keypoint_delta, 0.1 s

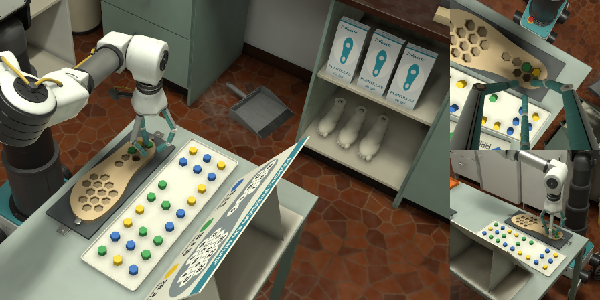R -93 1098 999, 0 100 0, 55 0 83, 31, tips 0 -22 199, 19 11 199, -19 11 199. Camera 1143, 7 74 67, 100 -9 0

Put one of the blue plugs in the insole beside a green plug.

R548500493495500497503500503t500501500i500500500m501500500
